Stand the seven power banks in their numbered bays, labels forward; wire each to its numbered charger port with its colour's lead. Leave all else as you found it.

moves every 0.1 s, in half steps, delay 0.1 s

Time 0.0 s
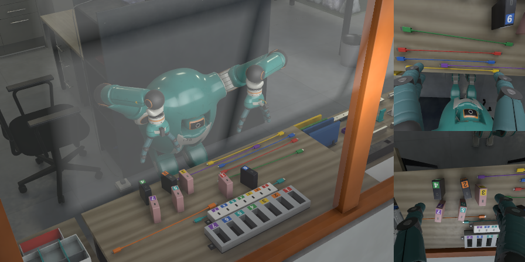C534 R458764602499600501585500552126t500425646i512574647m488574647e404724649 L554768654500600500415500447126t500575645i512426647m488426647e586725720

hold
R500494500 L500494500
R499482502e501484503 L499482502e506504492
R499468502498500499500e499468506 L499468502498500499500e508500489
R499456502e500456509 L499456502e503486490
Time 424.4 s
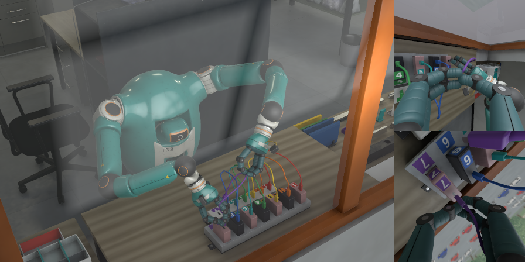C534 R515784528549583473587450503000t500498640i512513645m488500641e419766557 L535749546457571444435433465000t500507630i512497631m488497631e570706653

Lt500487491
hold
Li500511493
Lm500510493
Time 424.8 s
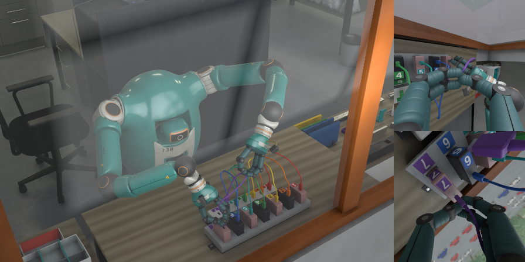C534 R514785529549583473587450503000t500498640i512513645m488500641e419766557 L535749546457571444435433465000t500507630i512496631m488497631e570706653

hold
hold
hold
hold
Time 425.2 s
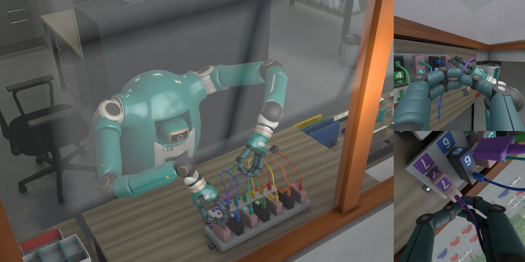C534 R514785529549583473587450503000t500498640i512513645m488500641e419766557 L535749546457571444435433465000t500507630i512496631m488497631e570706653

hold
hold
R501502498501502503500
R501506498500502504500
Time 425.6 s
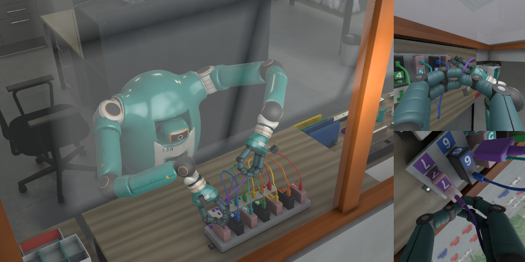C534 R514785528548584473587451503000t500498640i512513645m488500641e419766557 L535749546457571444435433465000t500507630i512496631m488497631e570706653

R503508499
R500508500499500502500
R500508500
R500508500
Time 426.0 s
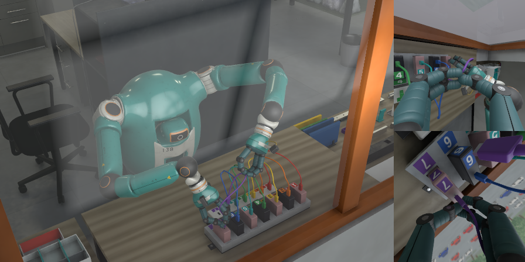C534 R515786528547584473588452503000t500498640i512513645m488500641e420766557 L535749546457571444435433465000t500507630i512496631m488497631e570706653

R500508500
hold
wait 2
R500510500
R500514500503500499500
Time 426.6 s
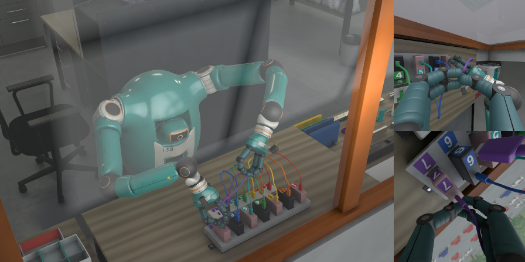C534 R515786528547584473588452503000t500498640i512513645m488500641e419766557 L535749546457571444435433465000t500507630i512496631m488497631e570706653

R499520497
R499528497503500499500
R499530497504500497500
R501528498i500469484m500483490
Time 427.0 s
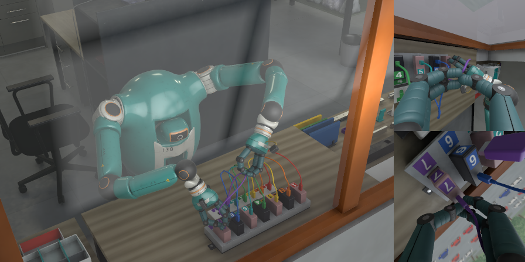C534 R514789528549583474587450502000t500500639i512514646m488500641e419767557 L535749546457571444435433465000t500507630i512496631m488497631e570706653

R501530498503500499500
R501532498
R501532498
hold
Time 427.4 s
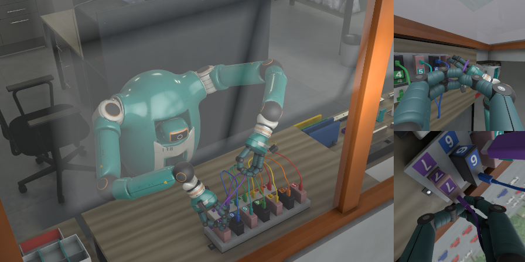C534 R514789528551582474585448502000t500501637i512515646m488499640e417769558 L535749546457571444435433465000t500507630i512496631m488497631e569706653

hold
Rt500520486i500467483
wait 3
R504526500502502505500
R504524500501502507500
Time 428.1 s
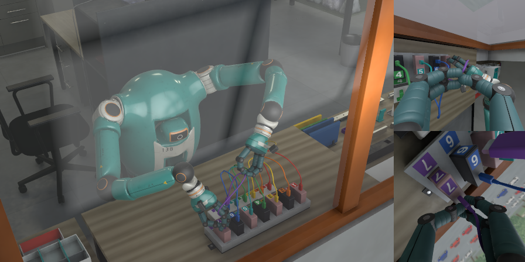C534 R514789528551582474585448502000t500502637i512516646m488499640e417769558 L535749546457571444435433465000t500507630i512496631m488497631e570706653

R504522500500500509500
R504516500
R504512500499500506500
R504508502499500506500
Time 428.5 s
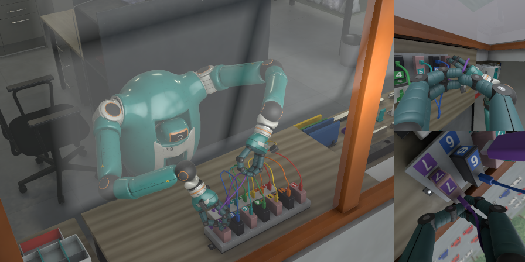C534 R514789528548584474587451502000t500502637i512516646m488499640e418768557 L535749546457571444435433465000t500507630i512496631m488497631e570706653

R502502501m500485491
R502500501t500512493i500475488m500494496
R502500501t500492503i500493496m500510503
R500500500t500478507i500505500m500522506
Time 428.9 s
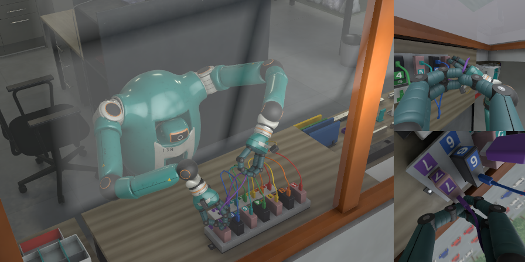C534 R515789528546585474588453503000t500500638i512515646m488500641e420767557 L535749546457571443435433465000t500507630i512496631m488497631e570706653

R500500500t500475507i500507500m500523506
R500496500t500478506i500509501m500521505
R499494502t500486504i500505501m500509502
R497490505t500490502m500502500
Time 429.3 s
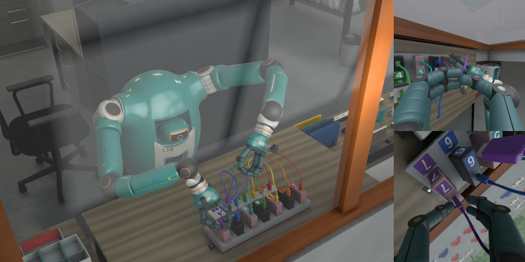C534 R515787529546585474588453503027t500478645i512522647m488522647e420766557 L535748546457571443435433465000t500507630i512496631m488497631e570706653

R495478509t500499500 L498502499502500501500
R490472520t500503500i500499500 L497502501504496504500
R487470529500498500500t500499500i500503500m500503500 L495502502509490509500
R481472533499494502500t500498500 L489502504514484516500
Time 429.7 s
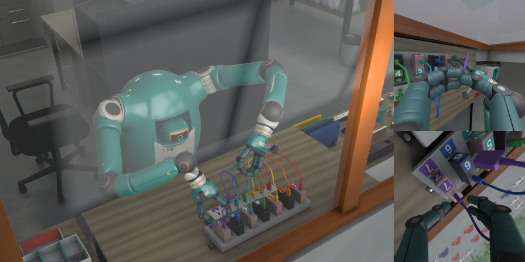C534 R513781533546585474588453503031t500475646i512523647m488523647e419764556 L535749546457571444439432460000t500507630i512496631m488497631e569705653

R477472533498488504500i500504500m500504500 L485502504520480523500
R474476529496482504500t500494500i500507500m500506500 L481502506526472529500
R472478524496476504500 L478502507530466533500
R471482517496470504500m500504500 L478500509532464539500
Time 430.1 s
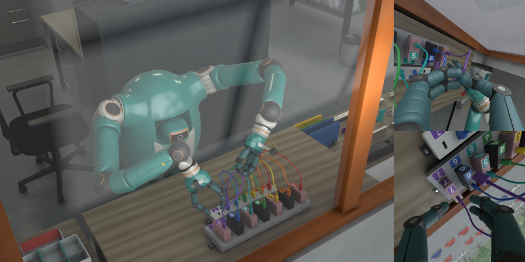C534 R507775539547585477588455516043t500469646i512529647m488529647e414762555 L530749547453571448464431437000t500507630i512496631m488497631e568704652

R473484509493468505500 L475500510534464540500
R473484504492466507500 L475502510536462540500
R471484503492464507500 L475502510536462540500
R471484503492464507500 L476500508534462540500e495488502
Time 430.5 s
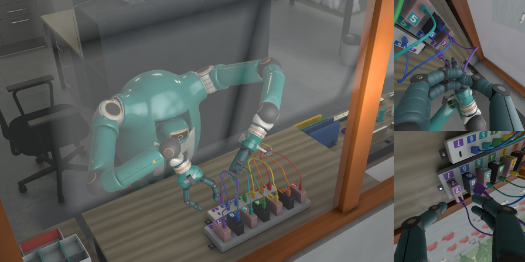C534 R501771541548586485582461541046t500468646i512531647m488531647e408759554 L525749550445569452505446416000t500507630i512496631m488497631e567703651

R471484503492464507500 L476500508534462540500
R472482502493464505500 L475502510536462540500
R474484503493464505500 L477504511536462540500
R473484504492464507500 L477500511536460540500
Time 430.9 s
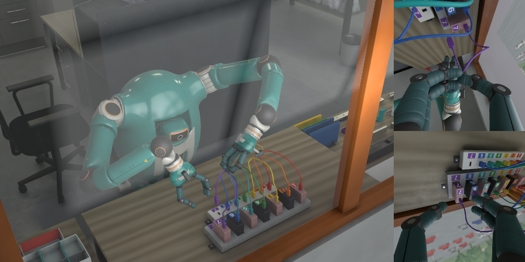C534 R495768542548587492571467562046t500468646i512531647m488531647e404756553 L520749552440564452539472412000t500507630i512496631m488497631e566701652

R473484504492466507500 L475500510534462540500
R474484503492468507500 L475502510532464539500
R477486502495470506500 L478502507529468535500
R481488502496476504500 L484500505524474528500
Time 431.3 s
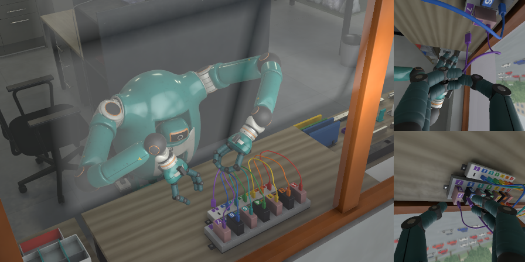C534 R489764543544590499552475582046t500468646i512531647m488531647e401752553 L514748554435557450568513428000t500507630i512496631m488497631e567699654

R486492502496482504500 L487500507519480521500
R490494502496488503500 L491500504512486515500
R493498501499492502500 L495500502507492508500
L497502501503496504500
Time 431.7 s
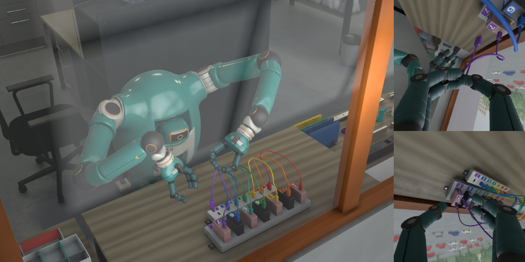C534 R486763543543590501544478587046t500468646i512531647m488531647e400751553 L512748555434555448573528437000t500507630i512496631m488497631e567698655

hold
R501500498500500500500
hold
R502500501
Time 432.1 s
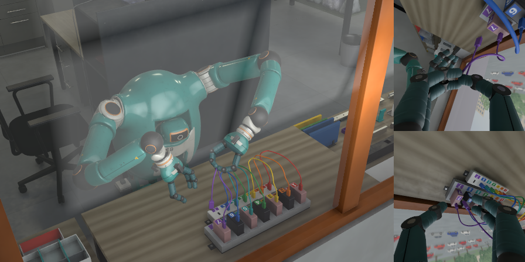C534 R486763543542591502543478587046t500468646i512531647m488531647e400751553 L511748555435554447573529438000t500507630i512496631m488497631e567698656

hold
hold
hold
R507504499498496499500
R517510497496492496500
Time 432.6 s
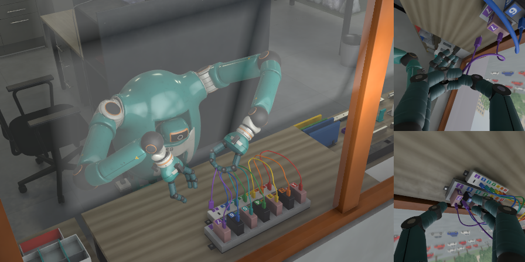C534 R486763543542591502543478587046t500468646i512531647m488531647e400751553 L511748555435554447573529438000t500507630i512496631m488497631e567698656

R531520496493488492500
R545528496491484491500
R553534498493484492500
R556536499495488493500
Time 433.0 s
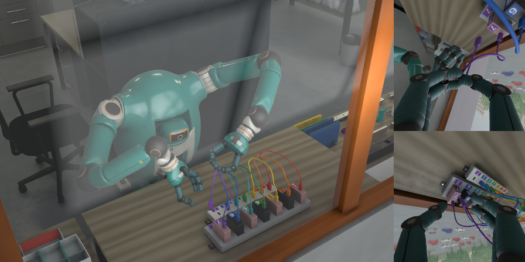C534 R493766543547588502534480592046t500468646i512531647m488531647e403754553 L511748555435554447573529438000t500507630i512496631m488497631e567698656

R550532503496492496500
R541526503
R529516504
R517510502
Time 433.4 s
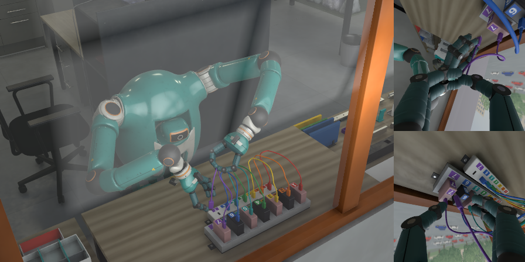C534 R504773543549587503527482595046t500468646i512531647m488531647e411758554 L511748555435554447573529438000t500507630i512496631m488497631e567698656

R508504502
Lm500510493
hold
hold
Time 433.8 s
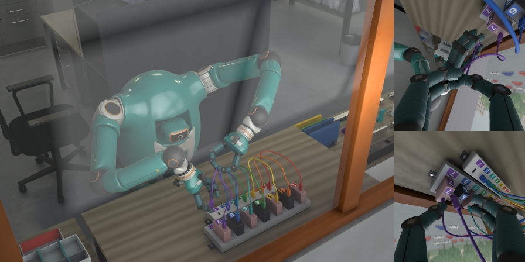C534 R506775543549587502527482594046t500468646i512531647m488531647e412758554 L511748555435554447573529438000t500507630i512496631m488497631e567698656

hold
R499500497t500509500i500491500m500491500
R497500496500502500500t500513500i500487500m500488500
Rt500504500i500498500m500498500
R498498499t500512496i500490497m500490497
Rt500505500i500495500m500496500
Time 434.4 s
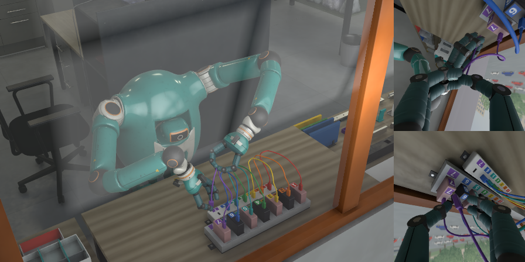C534 R506775543549587502528482594028t500478645i512523647m488523646e412758554 L511748555435554447573529438000t500507630i512496631m488497631e567698656

Rt500505500i500495500
Rt500502501i500497501m500497501
Rt500504500i500495500m500496500
Rt500504500i500495500m500495500
Rt500504500i500495500m500495500
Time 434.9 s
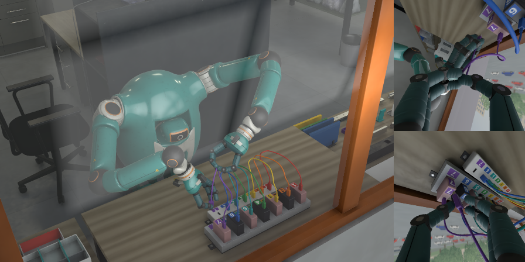C534 R506774543549587502528482594014t500485645i512516647m488516647e412758554 L511748555435554447573529438000t500507630i512496631m488497631e567698656

Rt500504500i500495500m500495500
Rt500504500i500495500m500495500
Rt500504500i500494500m500495500
Rt500499500i500499500m500495500
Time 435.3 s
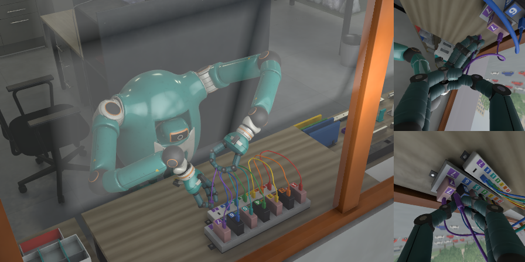C534 R506774543549587502528482594006t500488645i512511647m488511647e412758554 L511748555435554447573529438000t500507630i512496631m488497631e567698656

Rt500499500m500495500
Rt500509497i500492497m500495498
Rt500525487i500480491m500485492
Rt500530482i500475487m500481489
